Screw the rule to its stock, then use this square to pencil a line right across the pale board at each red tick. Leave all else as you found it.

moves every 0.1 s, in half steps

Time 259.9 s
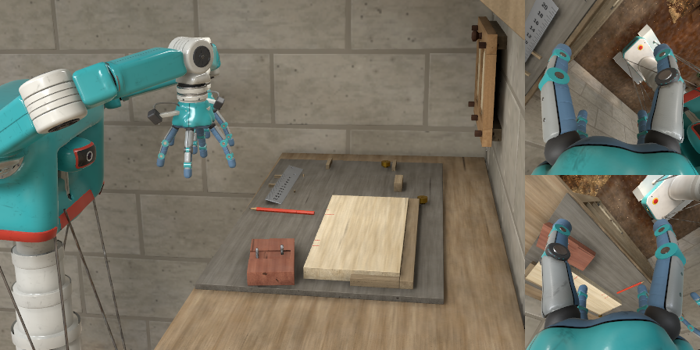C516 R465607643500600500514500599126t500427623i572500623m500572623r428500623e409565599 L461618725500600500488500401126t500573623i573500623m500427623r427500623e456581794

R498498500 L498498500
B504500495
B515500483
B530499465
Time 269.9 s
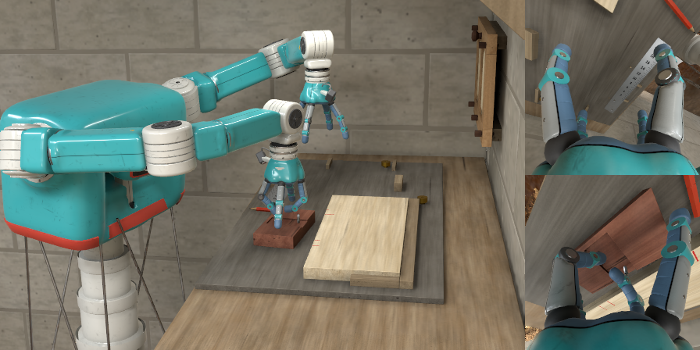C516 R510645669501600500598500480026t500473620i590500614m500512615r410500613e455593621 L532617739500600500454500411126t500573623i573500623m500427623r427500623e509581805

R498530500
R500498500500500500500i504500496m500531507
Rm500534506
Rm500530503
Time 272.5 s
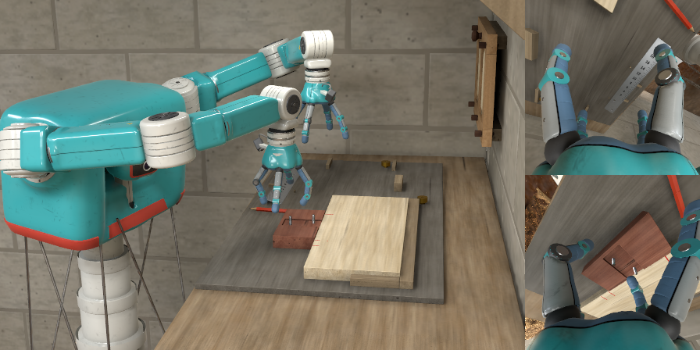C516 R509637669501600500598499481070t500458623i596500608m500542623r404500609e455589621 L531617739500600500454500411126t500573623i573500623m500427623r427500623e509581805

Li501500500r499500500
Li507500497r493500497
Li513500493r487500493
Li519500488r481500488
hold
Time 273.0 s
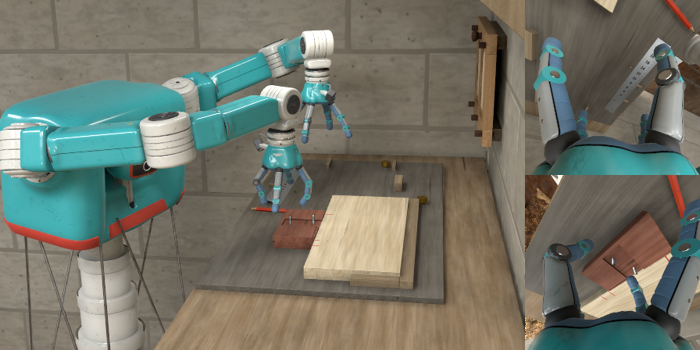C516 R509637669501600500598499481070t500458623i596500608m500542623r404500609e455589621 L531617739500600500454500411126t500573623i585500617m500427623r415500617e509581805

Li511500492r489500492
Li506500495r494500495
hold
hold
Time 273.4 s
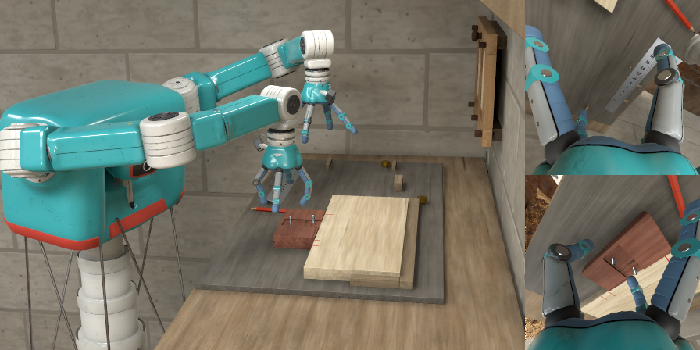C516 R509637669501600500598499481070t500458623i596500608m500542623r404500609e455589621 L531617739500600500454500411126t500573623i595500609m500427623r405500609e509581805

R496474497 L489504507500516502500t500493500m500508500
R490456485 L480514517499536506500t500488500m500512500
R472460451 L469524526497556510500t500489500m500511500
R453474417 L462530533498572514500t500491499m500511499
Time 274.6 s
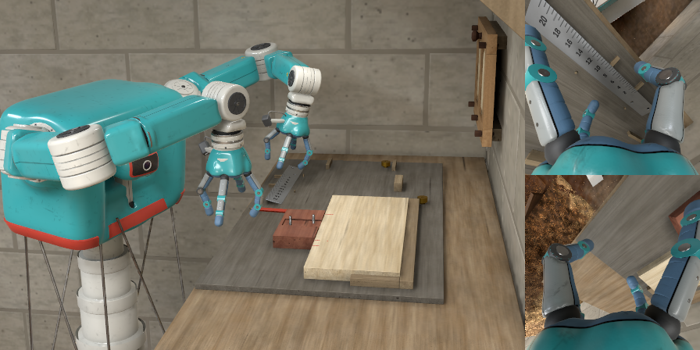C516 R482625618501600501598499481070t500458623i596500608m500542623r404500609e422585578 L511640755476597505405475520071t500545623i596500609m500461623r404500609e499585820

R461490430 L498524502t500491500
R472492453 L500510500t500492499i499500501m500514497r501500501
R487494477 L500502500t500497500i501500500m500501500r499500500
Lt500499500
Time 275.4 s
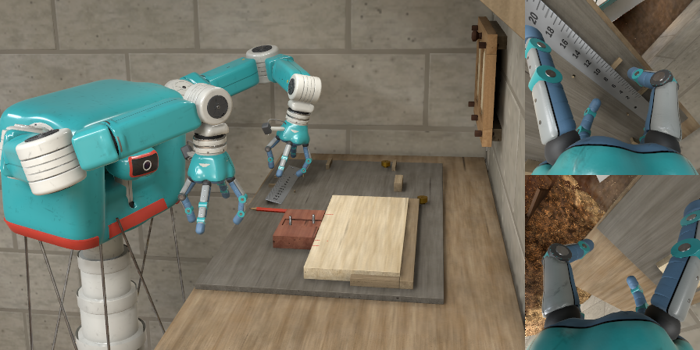C516 R476623606501600500598499481070t500458623i596500608m500542623r404500609e413585573 L511645755476597505405475520056t500535623i595500610m500465623r405500610e499587820

L500518502502502502500t500492498i500500499m500513497r500500499
L500524500t500498500i501500499m500503500r499500499
L498524500t500497499m500505498
L498522500t500485495i501500499m500519492r499500499
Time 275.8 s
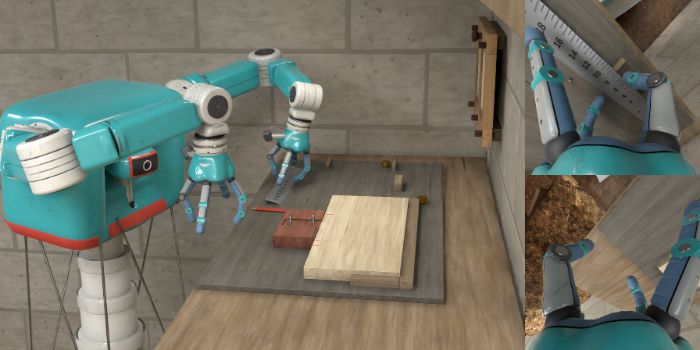C516 R476623606501600500598500481070t500458623i596500608m500542623r404500609e413585573 L511650756475597506406474521040t500528622i594500611m500475622r406500611e500589820

L498518500t500498501i503500498m500501501r497500498
L500510500t500496499i502500498m500506499r498500498
Lt500505503m500491504
Lt500503502m500492503
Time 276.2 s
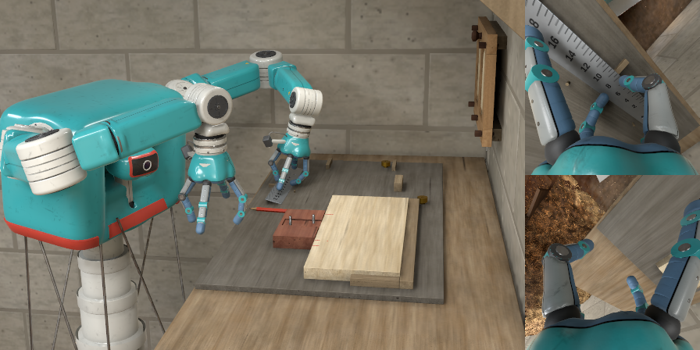C516 R476623606501600500598499481070t500458623i596500608m500542623r404500609e413585573 L511652755475597506406474521025t500521622i595500609m500483620r405500609e501590819

Lt500504502i501500499m500490504r499500499
Lt500498501m500498503
Lt500495500m500500502
L498500502t500494500m500501502
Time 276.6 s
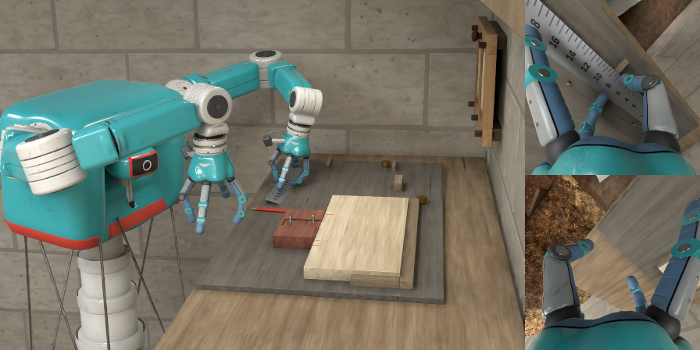C516 R476623606501600500598499481070t500458623i596500608m500542623r404500609e413585573 L512652755475597506405475521027t500522623i596500609m500481622r404500609e501590819

Lt500494500m500502501
Lt500499500m500503501
Lm500504500
Lm500504500
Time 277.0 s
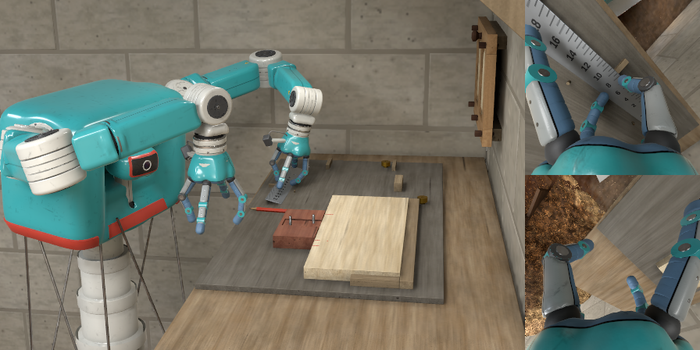C516 R476623606501600500598499481070t500458623i596500608m500542623r404500609e413585573 L512652755475597506405475521023t500520624i596500609m500484623r404500609e501590820

Lm500504500
hold
Lm500503501
Lm500503501
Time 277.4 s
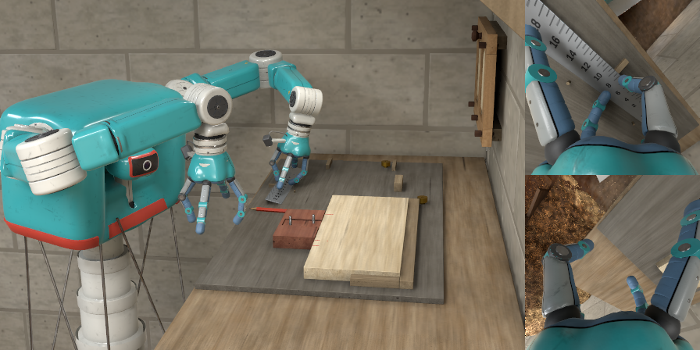C516 R476623606501600500598499481070t500458623i596500608m500542623r404500609e413585573 L512652755475597506405475521019t500520624i596500609m500488622r404500609e501590820

Lt500498499m500499500
Lt500485493i498500502m500515490r502500502
Lt500474484i495500504m500529476r505500504
Lt500468477i495500504m500535466r505500504
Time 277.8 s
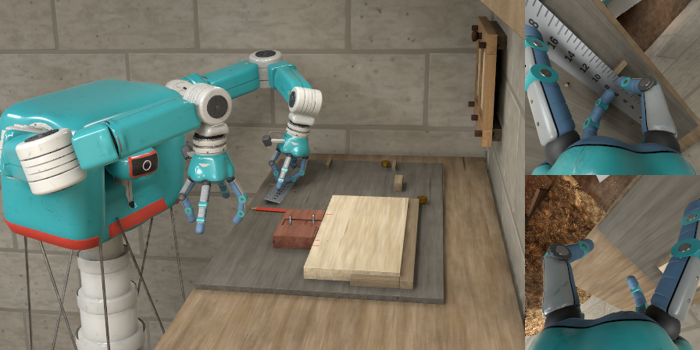C516 R476623606501600500598499481070t500458623i596500608m500542623r404500609e413585573 L511652756474596506406474521001t500516622i594500610m500501614r406500610e501590820

Lt500472479i495500504m500522479r505500504
L508500499500498498500i495500504m500511492r505500504
R498498500 Lt500477483i495500504m500509495r505500504
L498496500t500506503i499500500m500479517r501500500
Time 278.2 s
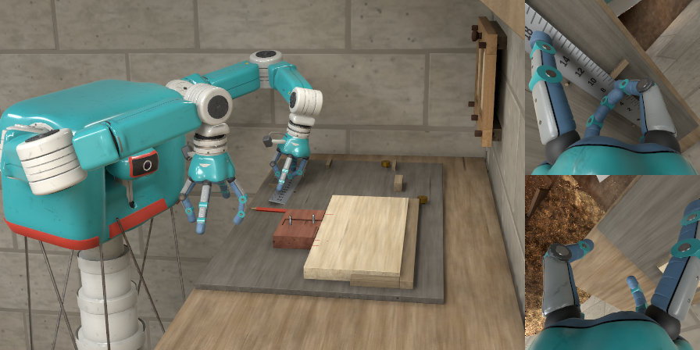C516 R476623606501600500598499481070t500458623i596500608m500542623r404500609e413585573 L511652756475597506406474520000t500512620i588500615m500510606r412500615e501590820

Lt500506503i508500494m500483517r492500494
hold
Lm500495506
Lt500495499m500500501
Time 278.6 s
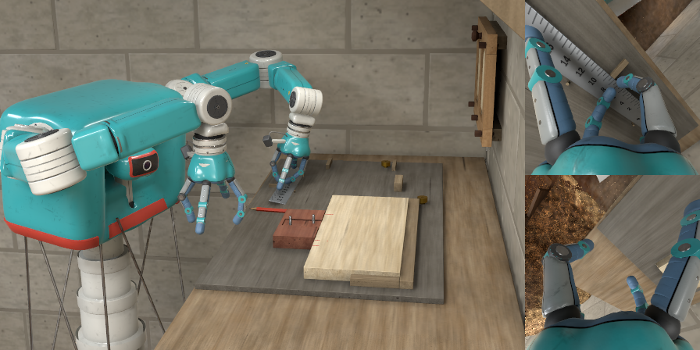C516 R476623606501600500598499481070t500458623i596500608m500542623r404500609e413585573 L511652755475597506405474520006t500517623i595500610m500498621r405500610e501590819

L500500500t500477491i499500501m500516489r501500501
Lt500468481i497500503m500528473r503500503
Lt500469477i494500505m500530465r506500505
L498498502t500477482i493500505m500525474r507500505
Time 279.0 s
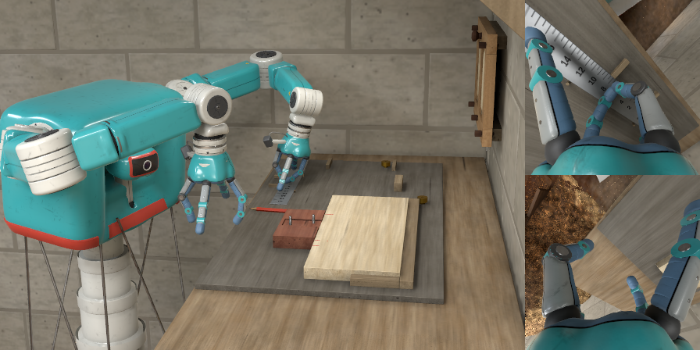C516 R476623606501600500598499481070t500458623i596500608m500542623r404500609e413585573 L512652755475597506405474520000t500507622i592500612m500501619r408500612e501590819

Lt500499501i504500496m500495504r496500496
Lt500500502m500494505
Lt500500501m500494504
Lt500510500m500483502
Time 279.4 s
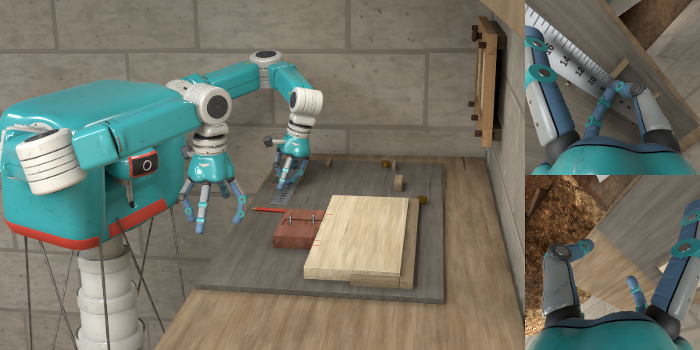C516 R476623606501600500598499481070t500458623i596500608m500542623r404500609e413585573 L512652756475597506405474520000t500509624i595500609m500496623r405500609e501590819

Lt500519499i501500499m500477500r499500499
Lt500523500m500473500
Lm500476501
Lm500480501
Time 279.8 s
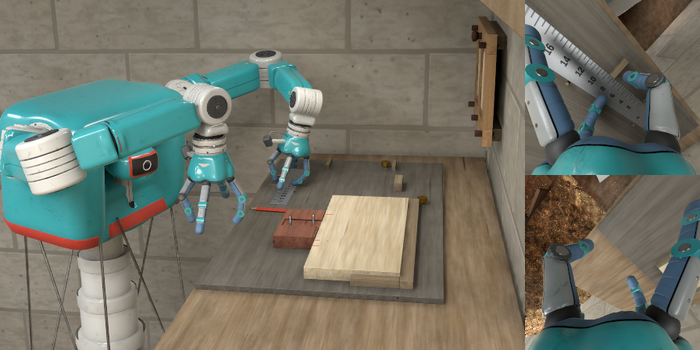C516 R476623606501600500598499481070t500458623i596500608m500542623r404500609e413585573 L511652756475597506405474520040t500531624i596500608m500477621r404500608e501590819

Lt500502500m500482502
Lm500484502
Lm500485503
Lt500499500
Lm500486503
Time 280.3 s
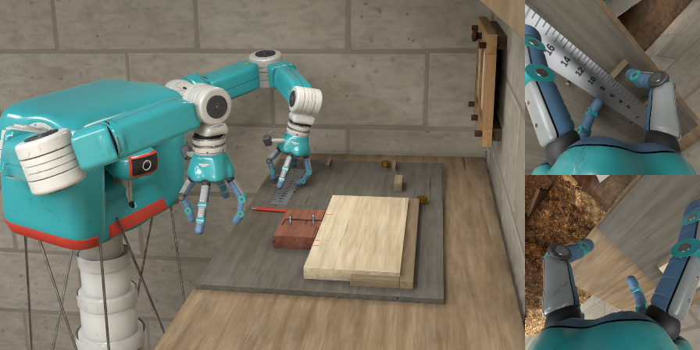C516 R476623606501600500598499481070t500458623i596500608m500542623r404500609e413585573 L511652756475597506405475520049t500532624i596500608m500470621r404500608e501590820

Lm500486504
Lm500485504
hold
L500496500m500485504
L500480500
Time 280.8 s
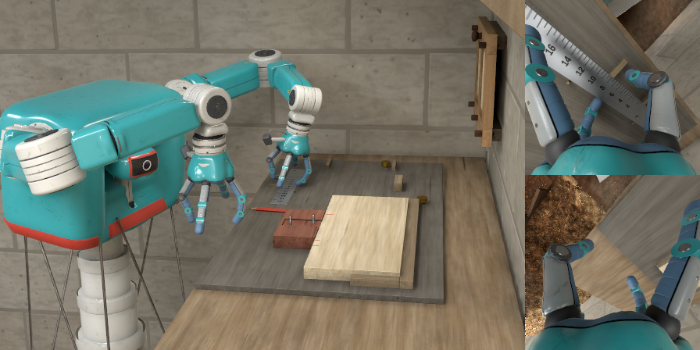C516 R476623606501600500598499481070t500458623i596500608m500542623r404500609e413585573 L511651756475597506405475520056t500532624i596500608m500462624r404500608e501590820

L500468500m500487503
L498464500m500504500
L498474500m500511498
L500486502m500511498
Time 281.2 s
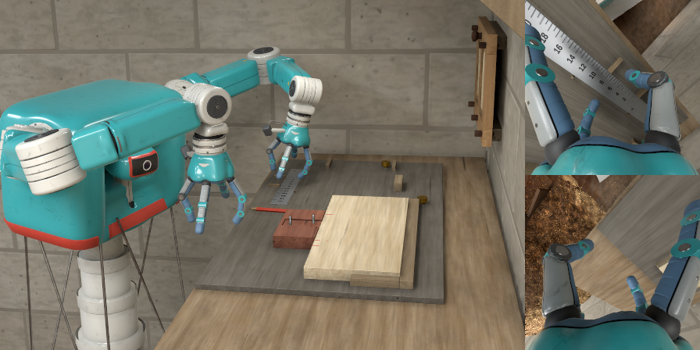C516 R476623606501600500598499481070t500458623i596500608m500542623r404500609e413585573 L512645755475597506405474520055t500532624i596500608m500463624r404500608e500588820

hold
L498498500m500503499
hold
L498498500499500492500m500501500
L498496498493498479500
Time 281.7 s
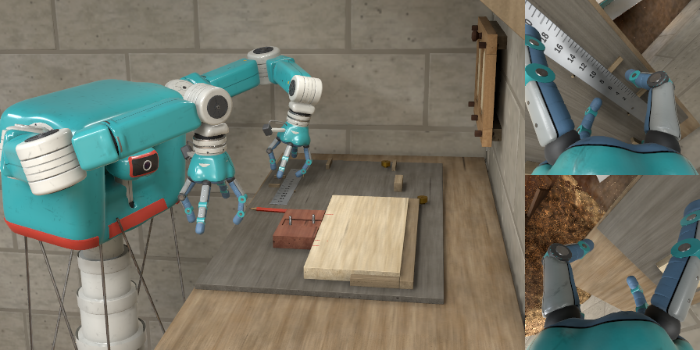C516 R476623606501600500598500481070t500458623i596500608m500542623r404500609e413585573 L512645755477597506405476520051t500532624i596500608m500468623r404500608e500587820

L498496498490498471500
L498498500492498469500
L500498498495498476500
L501498496
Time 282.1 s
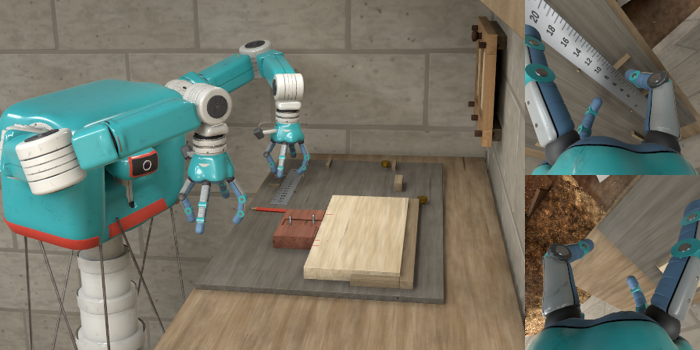C516 R476623606501600500598499481070t500458623i596500608m500542623r404500609e413585573 L512645755498600501402498519051t500532624i596500608m500468623r404500608e494584824

hold
hold
hold
L502518504500500498500t500498500m500501500
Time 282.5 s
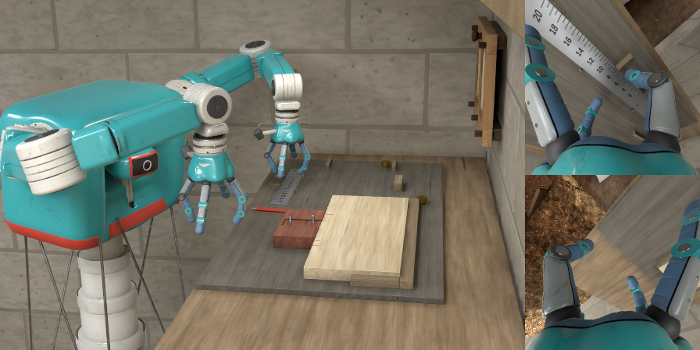C516 R476623606501600500598499481070t500458623i596500608m500542623r404500609e413585573 L512645754498600500402498519051t500532624i596500608m500468623r404500608e495584824

L505540505499498496500t500499500
L502542504m500501500
L500530502500500498500
L500516500
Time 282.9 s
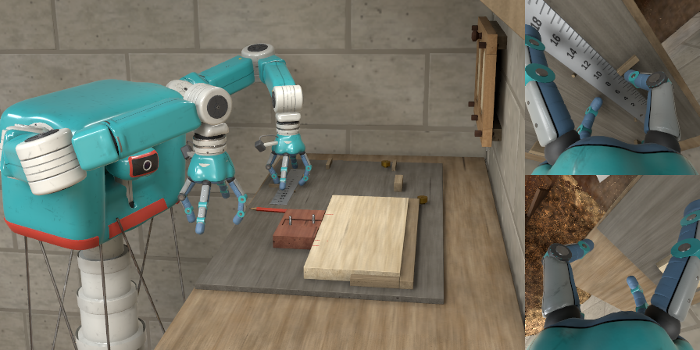C516 R476623606501600500598499481070t500458623i596500608m500542623r404500609e413585573 L513653755500600500402500518048t500531624i596500608m500469623r404500608e495586824

hold
hold
hold
L498502500t500495500m500505500
L498500500
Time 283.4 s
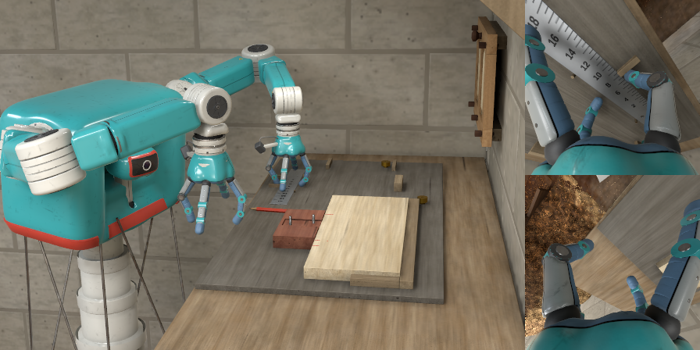C516 R476623606501600500598499481070t500458623i596500608m500542623r404500609e413585573 L513653755500600500402500519048t500531623i596500608m500469623r404500608e496587824

Lt500495500
Lt500494500m500505500
Lm500505500
Lt500493499m500505500
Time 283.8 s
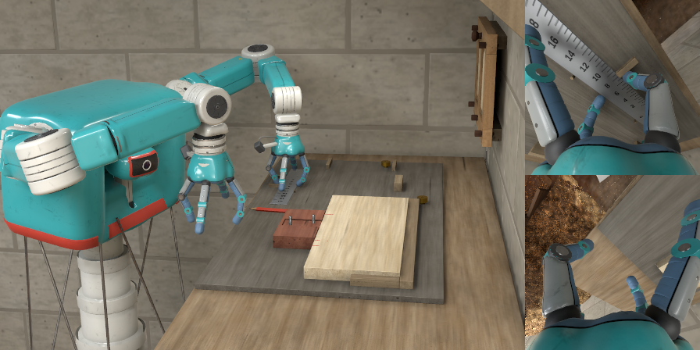C516 R476623606501600500598499481070t500458623i596500608m500542623r404500609e413585573 L513653755500600500402500519039t500528624i596500608m500475623r404500608e496587824

Lt500493499m500505500
Lt500493499m500505500
Lt500494500m500505500
Lt500495500m500506500
